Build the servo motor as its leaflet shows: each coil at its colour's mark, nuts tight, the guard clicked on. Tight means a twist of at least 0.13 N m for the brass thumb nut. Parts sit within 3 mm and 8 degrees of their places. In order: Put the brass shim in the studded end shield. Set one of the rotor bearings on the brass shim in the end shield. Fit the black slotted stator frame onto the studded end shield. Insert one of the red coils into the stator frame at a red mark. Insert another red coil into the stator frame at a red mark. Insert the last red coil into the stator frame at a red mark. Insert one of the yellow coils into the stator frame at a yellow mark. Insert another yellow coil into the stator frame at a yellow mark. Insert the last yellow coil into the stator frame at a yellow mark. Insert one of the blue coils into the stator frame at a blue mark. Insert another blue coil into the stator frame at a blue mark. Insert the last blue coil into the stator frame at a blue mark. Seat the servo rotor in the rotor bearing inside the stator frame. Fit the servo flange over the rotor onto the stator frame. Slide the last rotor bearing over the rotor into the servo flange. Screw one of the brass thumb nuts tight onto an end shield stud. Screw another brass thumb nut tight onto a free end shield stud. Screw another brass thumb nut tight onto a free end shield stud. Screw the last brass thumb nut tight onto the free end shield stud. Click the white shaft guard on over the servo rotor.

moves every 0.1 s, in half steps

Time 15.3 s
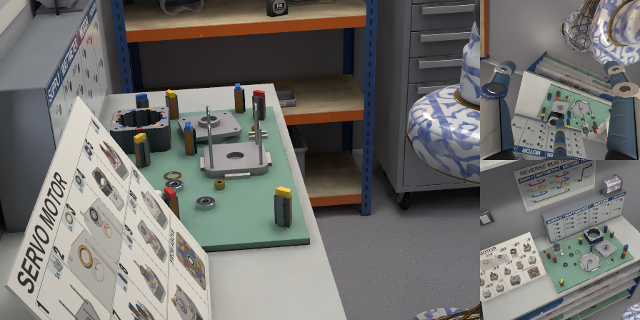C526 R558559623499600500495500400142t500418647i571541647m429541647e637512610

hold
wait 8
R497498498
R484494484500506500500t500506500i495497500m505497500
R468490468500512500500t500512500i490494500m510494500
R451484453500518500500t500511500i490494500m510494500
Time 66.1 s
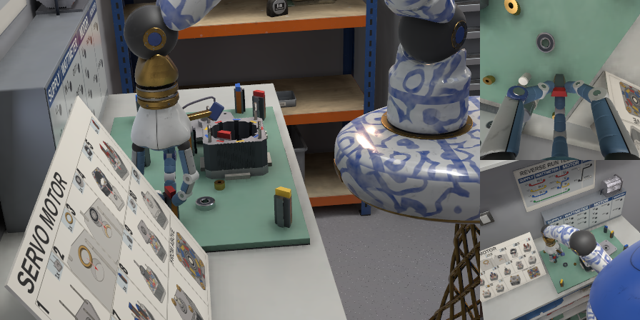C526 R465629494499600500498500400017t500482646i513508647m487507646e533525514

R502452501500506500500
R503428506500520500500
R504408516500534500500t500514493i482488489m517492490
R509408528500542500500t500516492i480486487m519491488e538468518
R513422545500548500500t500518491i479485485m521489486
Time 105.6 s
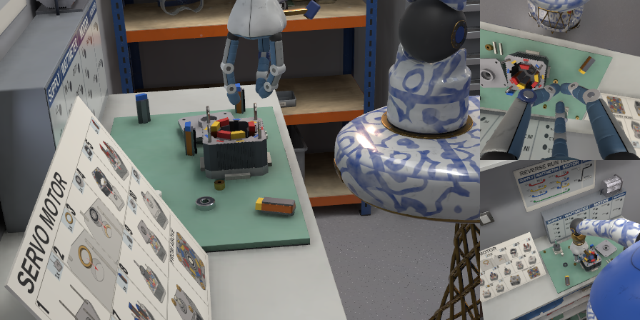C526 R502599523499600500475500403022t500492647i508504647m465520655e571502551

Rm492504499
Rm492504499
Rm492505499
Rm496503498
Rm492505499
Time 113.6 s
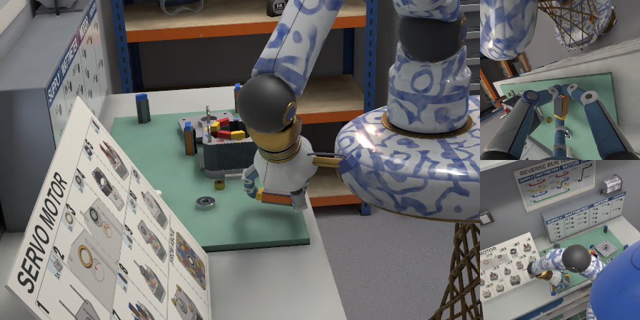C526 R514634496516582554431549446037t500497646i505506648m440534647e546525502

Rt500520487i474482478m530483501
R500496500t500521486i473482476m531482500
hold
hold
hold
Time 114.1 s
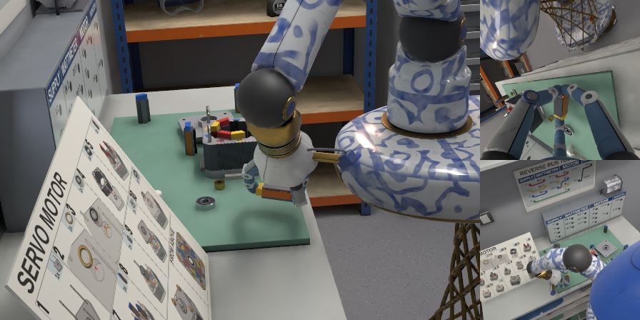C526 R514632496516582554431549447037t500497646i505506647m440534647e547525502

R499496502493498500500
R497494501486498501500
R496492502479496500500
R494494503475496499500
R494496503472496500500
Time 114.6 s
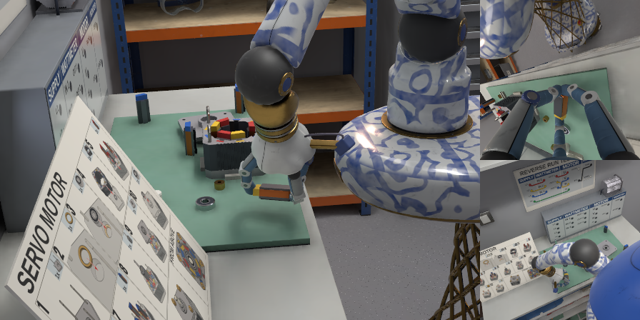C526 R513631496515590540433539437037t500497646i505506647m440533647e548520509

R494496503471496502500
R494496503471496502500
R495496504471496502500
R495496504473494503500
R495496504473494503500
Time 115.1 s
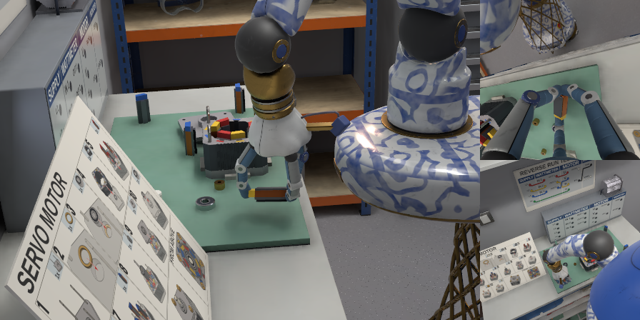C526 R511631496512598516436520426037t500497646i505506647m440533647e549513520

R496498502471496502500
R496498502471496502500
R496498502473494503500
R495498504473494503500
R495500504473496503500
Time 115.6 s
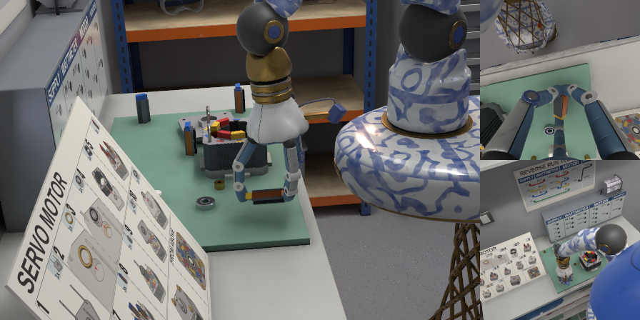C526 R510631496510599494439501421037t500497646i505506647m440533647e550509530

R495500504472496505500
R496500502472494505500
R496500502472494505500
R495502504472496505500
R497502505472496505500
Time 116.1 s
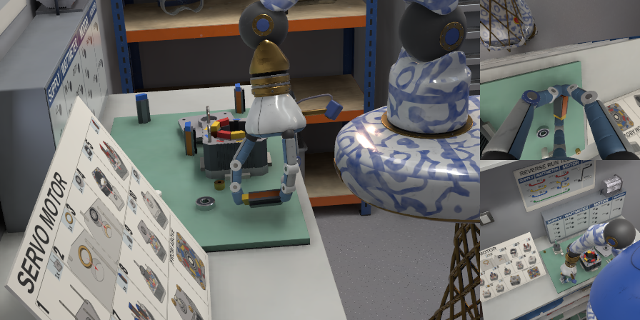C526 R509632496506594467443477421037t500497646i504506647m440533647e549508539

R497502505472496505500
R498504503472494505500
R498506503472494505500
R498504503471496506500
R498504503473496507500
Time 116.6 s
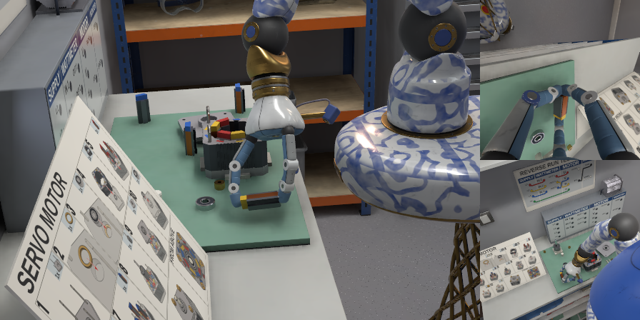C526 R509633496505585447448457426037t500497646i504506647m440532647e543509546

R498506503473496507500
R499508502473496507500
R499510502475496507500e461522519
R499518502484498504500
R500526500
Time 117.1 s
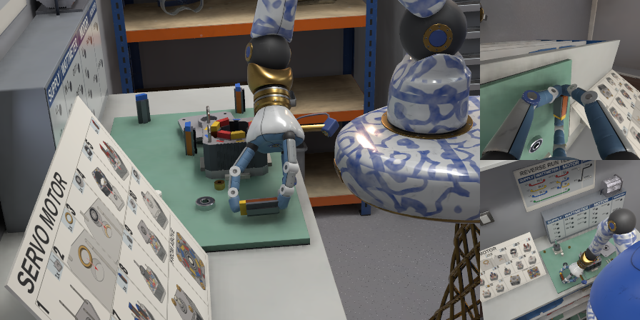C526 R508636496503572431453440436037t500497646i504506647m440532647e533515552

R502520501
hold
hold
hold
R500500500t500493501i504499500m500500502
Rm503498503
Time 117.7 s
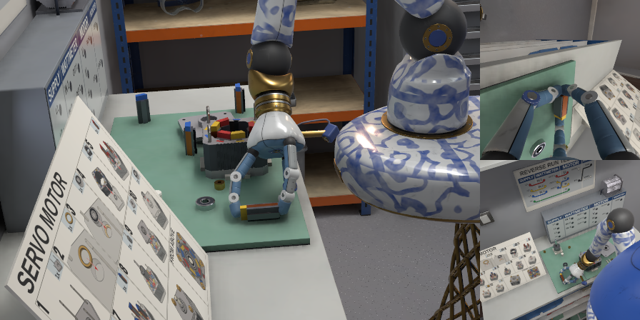C526 R509638497503572430453439436038t500496646i505505647m440533648e530516552

Ri504500499m505497503
Rt500498500m504497503
Rm501499502
Rt500499499m498501500
Rm492504498
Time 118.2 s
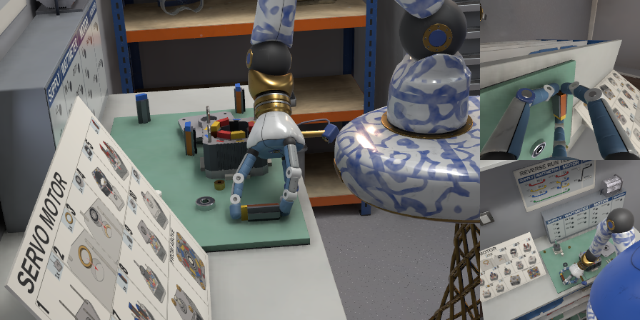C526 R509639497503572430453439436044t500490647i509505646m438534650e530516552

Rm487508495
Rt500500501m489507495
Rm496503498
Rm502500500
Rt500501500
hold
Rm501500500
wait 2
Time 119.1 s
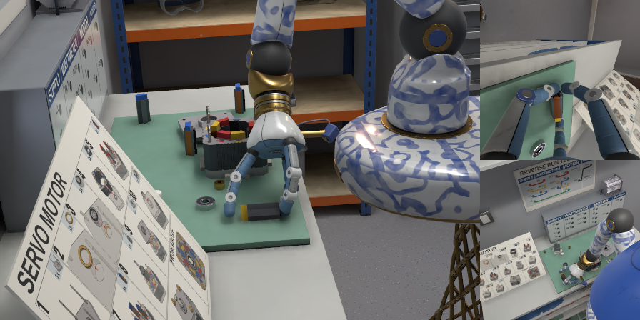C526 R509639497503572430453439436051t500490647i509505646m431540647e530516552

hold
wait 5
R499488513
R499474525
R499466530502500501500
R498468527504500500500
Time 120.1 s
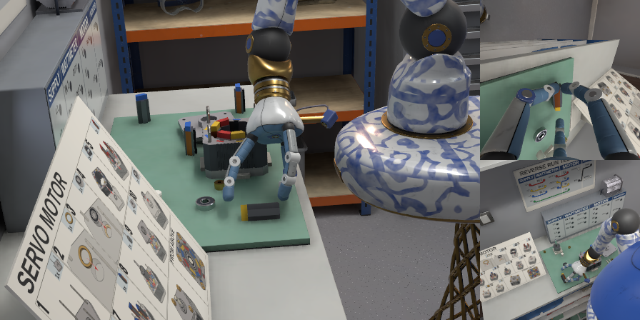C526 R508634501502572431453440436051t500490647i509505646m431540647e536513553

R499472518514498499500
R500474507523498500500
R500476500527500502500
R501478498527500502500
R499478497530500501500
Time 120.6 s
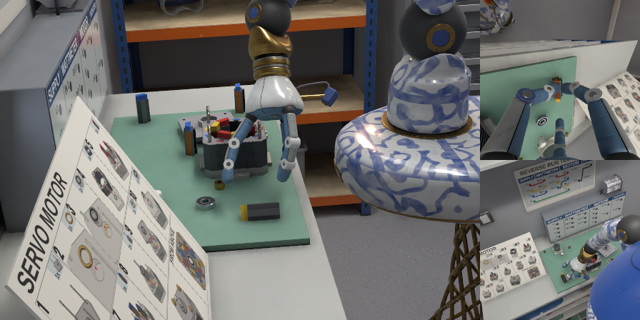C526 R508627504502585448454454424051t500490647i509505646m431540647e550507549

R499480497530500501500
R499484497522500501500
R498488499516500500500
R500492500509500501500
R501496498504500500500
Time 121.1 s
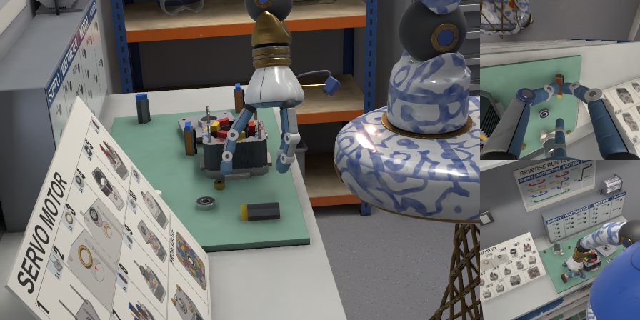C526 R508623503500592462454466418051t500490647i509505646m431540647e558505547

hold
hold
Rt500493498i498499500m502499499
R500500500m512493503
Rt500493498m514492504
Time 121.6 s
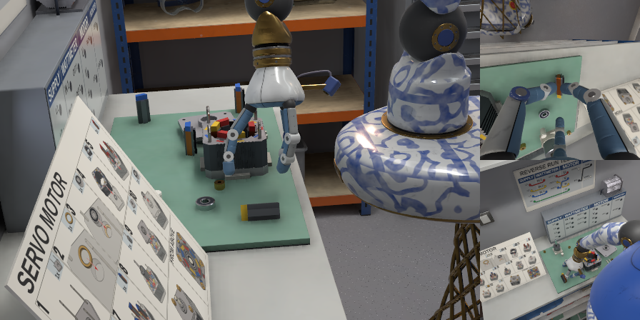C526 R508623503501593462454467418051t500486645i508505647m434538647e558505546

Rt500489500m514492503
Rt500487501m514492502
Rt500486501m514492501
Rt500485501m513493501
Rt500487501m512494501
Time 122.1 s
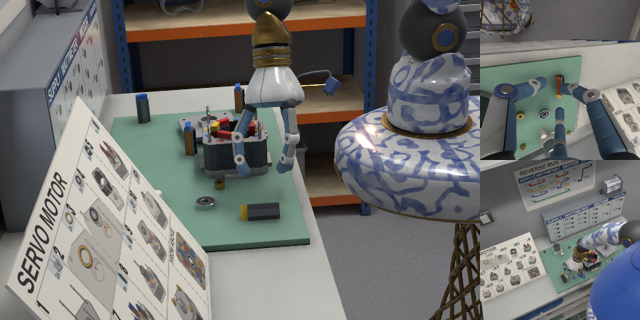C526 R508623503501593462454467418046t500465646i507504646m457525651e558505546

Rm511494500
Rm510494500
Rm510494500
Rt500499500m509495500
Rm503498498
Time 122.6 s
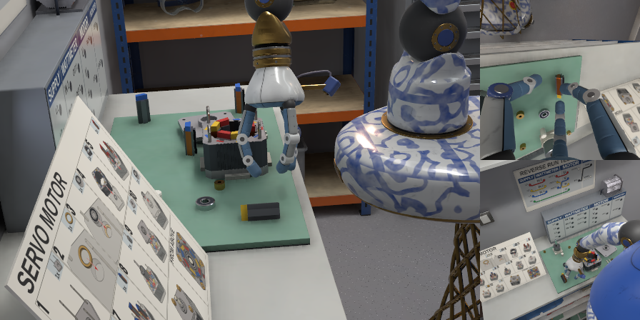C526 R508623503501593462454467418039t500459647i507504646m471517651e558505546

Rm509495499
Rm509495499
Rm507496500
Rm508495499
Rm509495499
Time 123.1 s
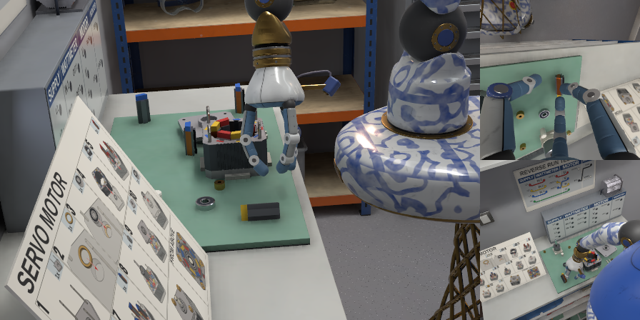C526 R508623503501593462454467418033t500459647i507504646m480512650e558505546

Rm509495498
Rm509495498
Rm508496498
Rm505497498
hold
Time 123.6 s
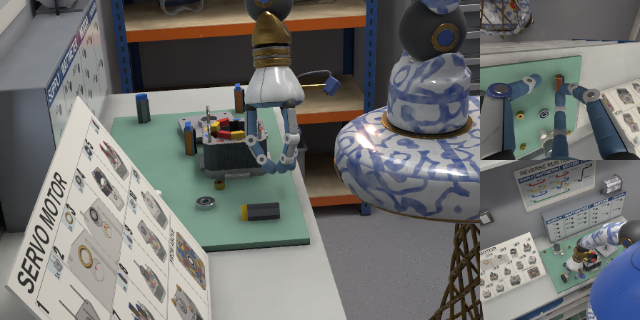C526 R508623503501593462454467418023t500459647i507504646m492504647e558505546

hold
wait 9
R498488499
R497478498500498500500
R488482493502490497500
R479492488503484490500
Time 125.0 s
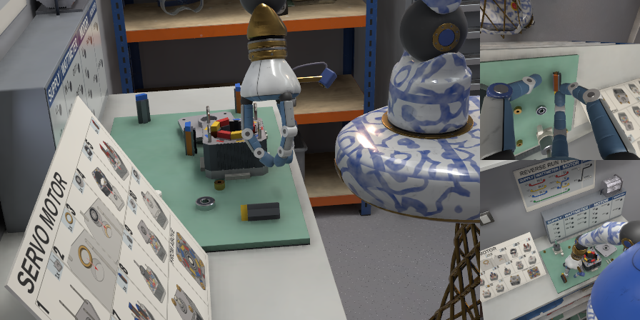C526 R506620502504593463457468415023t500459647i507504646m492504647e559504546

R472498484505480487500
R471498483505476487500
R472500484503474488500
R473502487501476487500
R477500487502476485500
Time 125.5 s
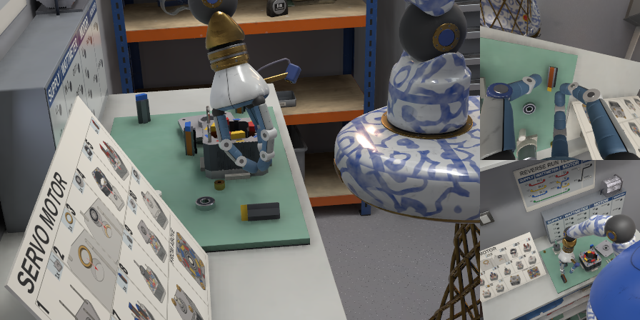C526 R500620499521593469472475407023t500459647i507504646m492504647e544510543

R477500487502476485500
R476502486499476486500
R477506487497476485500
R482514487497476485500
R485520489497476485500
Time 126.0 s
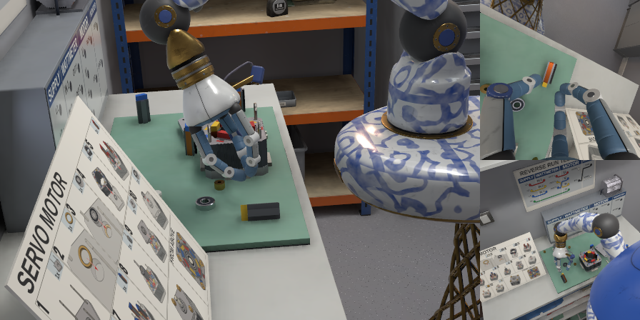C526 R494622495543587477492478403023t500459647i507504646m492504647e529519539

R490526494496476484500
R491530495496478484500
R495530497495482485500
R498528499495486488500
R500516500497492494500
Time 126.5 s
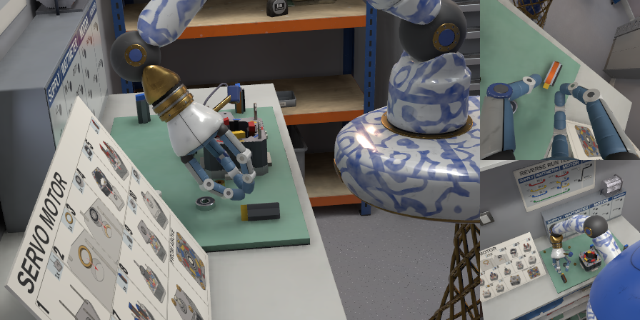C526 R493629494557580482505475403023t500459647i507504646m492504647e516530536

hold
hold
hold
R505510499
R512522495
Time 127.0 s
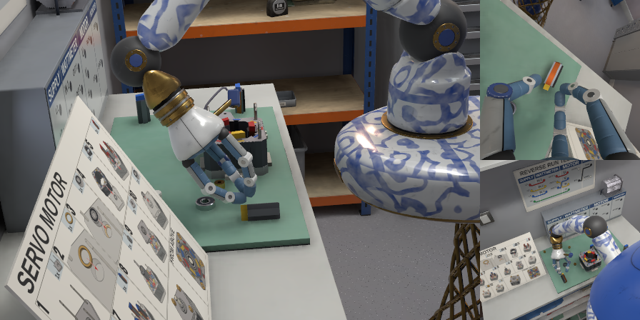C526 R494631494558580482506474404023t500459647i507504646m492504647e515531536

R517526494
R519524495
R517522494
R516520496
R509512496
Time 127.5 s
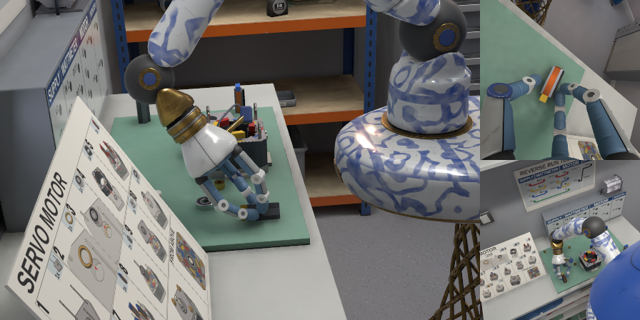C526 R498637493558580482506474404023t500459647i507504646m492504647e514533535

R503504499
hold
hold
Rt500505500i496498500m504498500
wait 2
Rt500505500
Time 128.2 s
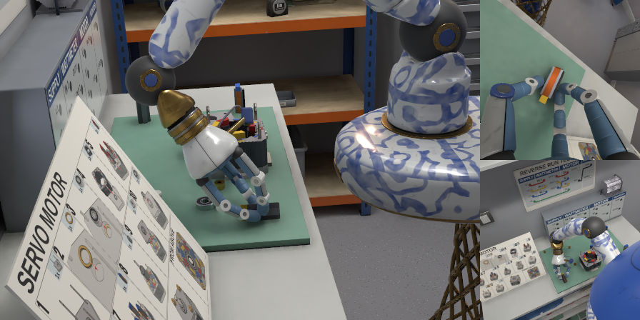C526 R498637493558580482506474404018t500463647i506503648m493503648e514533534

Rt500505500
Rt500505500
Rt500503499i494497496m507497496
Rt500512496i482490488m519490488
Rt500523490i470484474m531483474
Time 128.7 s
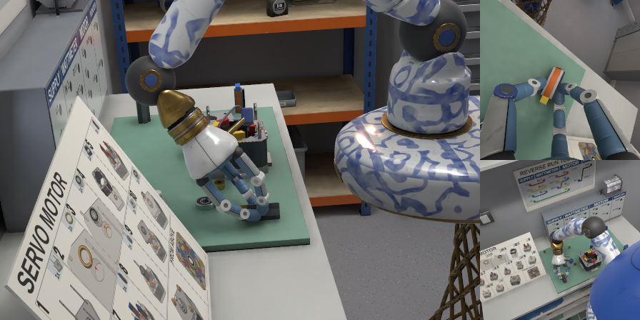C526 R498638493558580482506474404014t500468646i506501647m494502647e514533535

Rt500530486i464481465m536481464
hold
Rm536481464
hold
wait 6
R500490500
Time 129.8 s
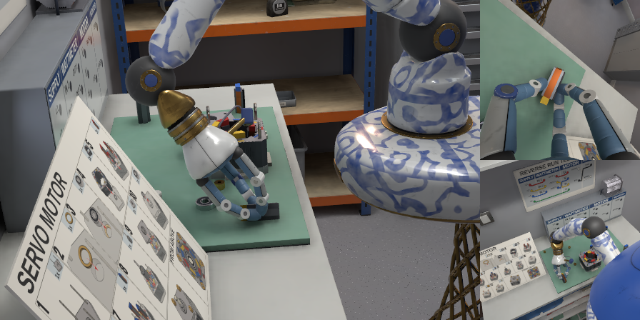C526 R498638493558580482506474404011t500470645i504501646m495501647e514533535

R500482500
R502480501
R502480501
R500478500
R500480500
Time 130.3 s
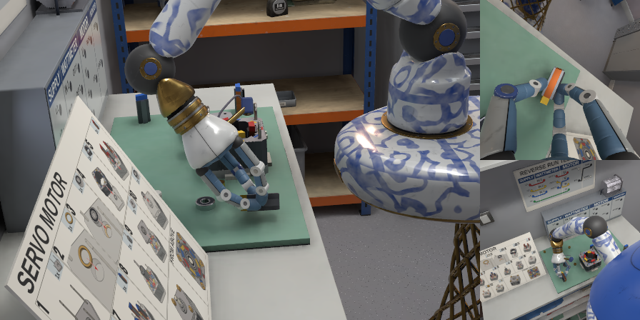C526 R499633493557580482506474404011t500470645i504501646m495501647e516530535

R500488500
hold
hold
hold
R500482500502500504500
R502466501505502507500
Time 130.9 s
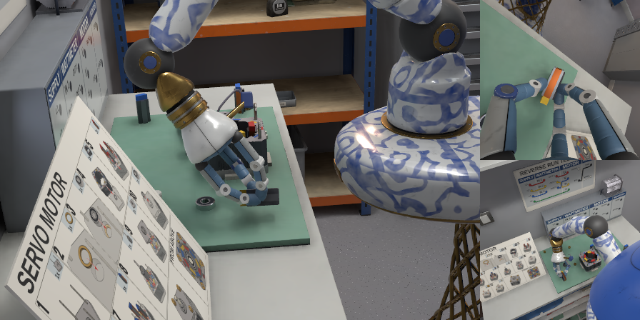C526 R498631493557580482506474404011t500470645i504501646m495501647e518529536

R504466500505502515500
R503474499508504523500
R502480501508504526500
R504484500509506524500
R504488500509506524500
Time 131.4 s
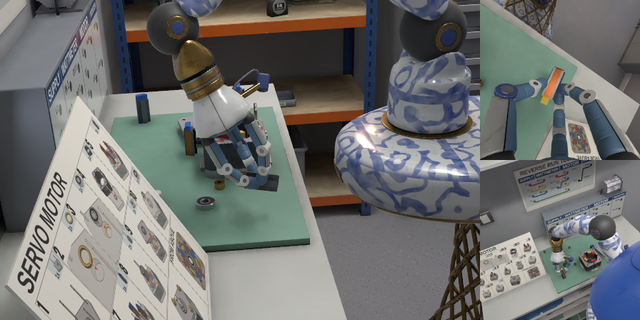C526 R499624493542590486507481402011t500470645i504501646m495501647e530519535

R504492500510506527500
R504492500509506528500
R504492500508506526500
R503494499508506526500
R503496499508506526500
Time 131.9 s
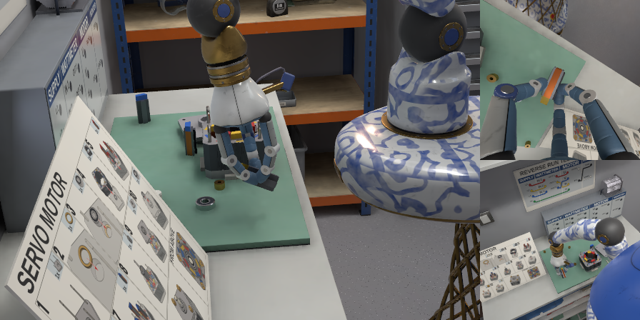C526 R499622493518598491504490401011t500470645i504501646m495501647e542512535

R504496500507506527500
R504496500507506527500
R504496500507506527500
R503498502507506527500
R504498500506506526500
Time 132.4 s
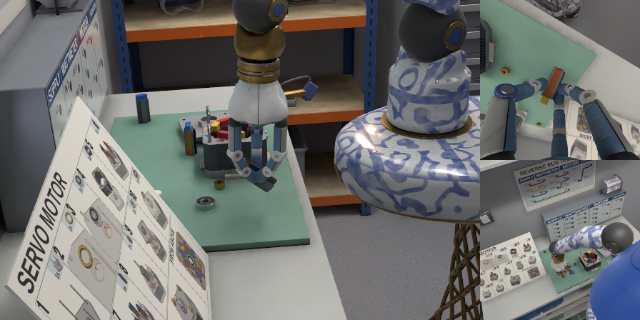C526 R499622493491600498500498400011t500470645i504501646m495501647e553508535

R504498500506506526500
R504500500506506526500
R504500500506508526500
R504500500506508526500
R504500500506506526500
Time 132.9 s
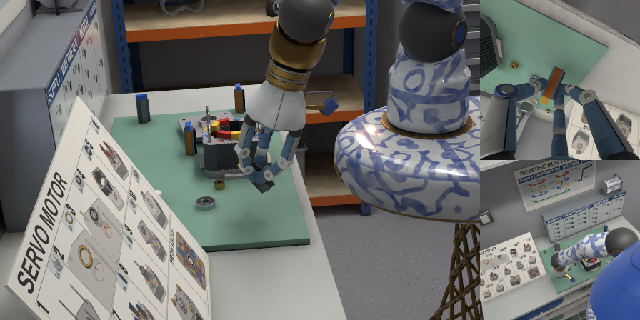C526 R500622493470595503494501400011t500470645i504501646m495501647e560506533

R504502500505506528500
R504502500505506528500
R505502499505506528500
R504504500505506528500
R503506499505506528500e512508463
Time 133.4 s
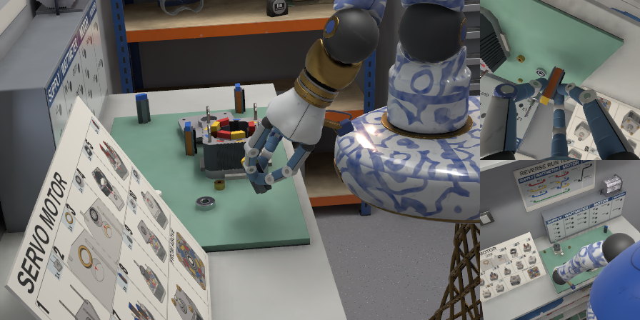C526 R500622493447585508489503401011t500470645i504501646m495501647e564507529

R502506501503506527500
R504508500502506529500
R504510500502506529500
R503514499502504529500
R502518501501504526500
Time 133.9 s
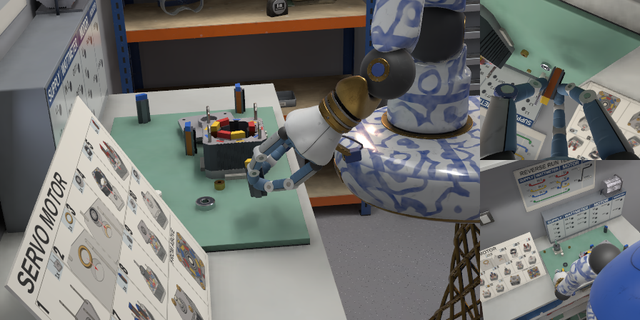C526 R501625493429569514483502401011t500470645i504501646m495501647e565511516

R502522501501504522500
R502524501501502514500
R503516499500500507500
hold
hold
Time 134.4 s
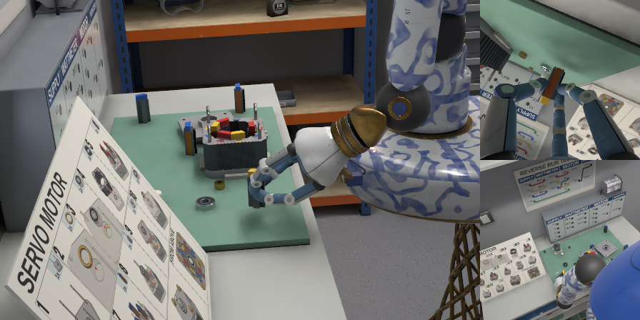C526 R501630493420558516481500402011t500470645i504501646m495501647e565516506

hold
R499506502
R499512502498502499500
R500514500
R502512501498500499500
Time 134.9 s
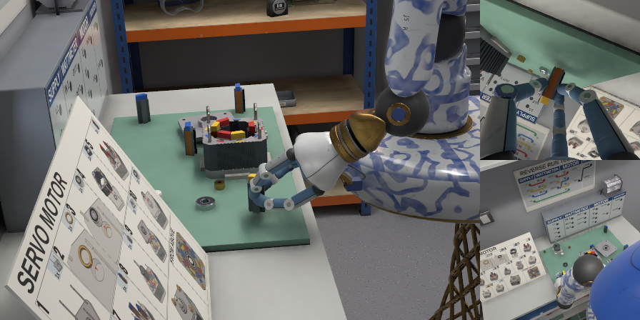C526 R501632493420558516480499402011t500470645i504501646m495501647e565518504

R502512501
R500512500
R500508500498500499500
hold
hold
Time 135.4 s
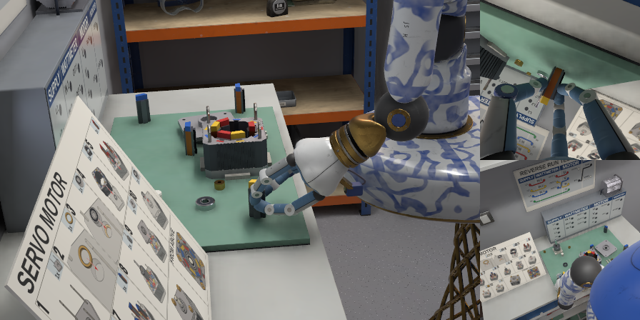C526 R501634493421559515480498402011t500470645i504501646m495501647e564519502

hold
Rt500508497i478489482m523489482
Rt500488500i507506500m493506500
Rt500484499
Rt500483499i508507501m493507500
Rt500495500m494504501
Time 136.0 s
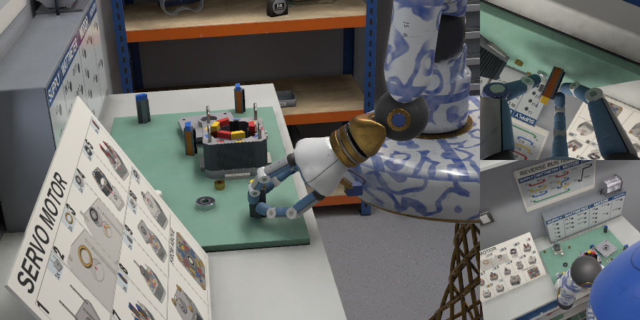C526 R501634493421559515480498402026t500458645i509505646m491505646e564519503

Rt500504502
Rt500508501
Rt500506501
hold
hold
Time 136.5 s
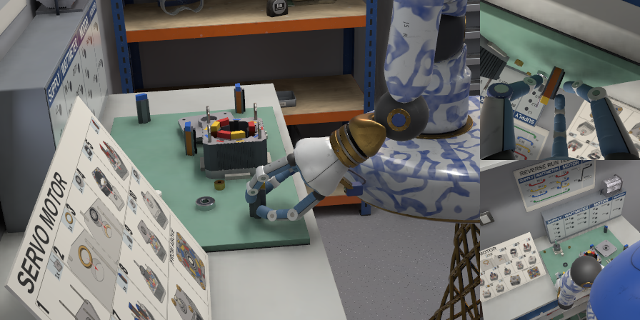C526 R501634493421559515480498402031t500461646i513507647m486508647e564519503

hold
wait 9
R515488497
R534474494
R541460494
R536452493
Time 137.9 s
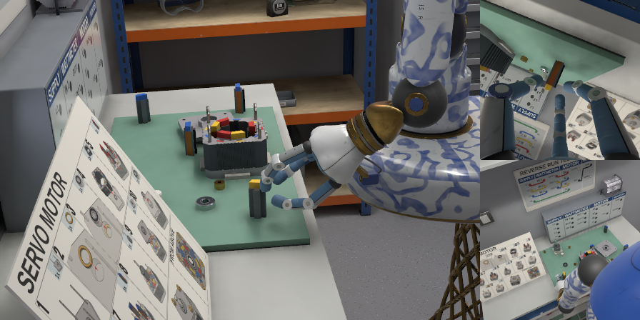C526 R508628492421559514481498402031t500461646i513507647m486508647e568515507

R524446495
R510444499501500498500
R500454500500500488500
R497466501496502479500
R497474501494502474500
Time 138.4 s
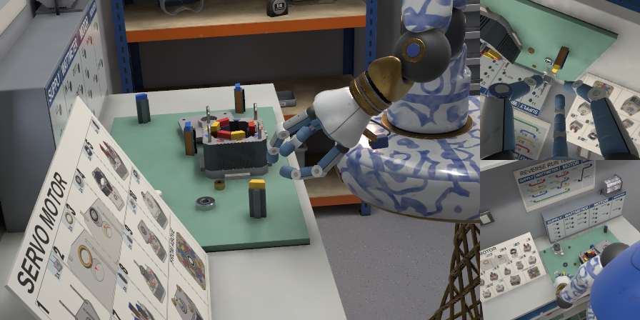C526 R510617491426565514481498402031t500461646i513507647m486508647e570507524

R497478501495500472500
R498482499495500472500
R498484499494500471500
R497486501494500471500
R496488502495500469500
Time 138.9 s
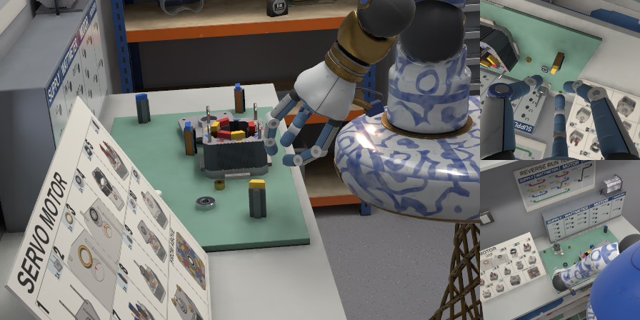C526 R510612491447584509480499402031t500461646i513507647m486508647e571504537

R496488500495500469500
R496488500494500471500
R497490501494500471500
R497490501494498471500
R497490501495498469500m501500500
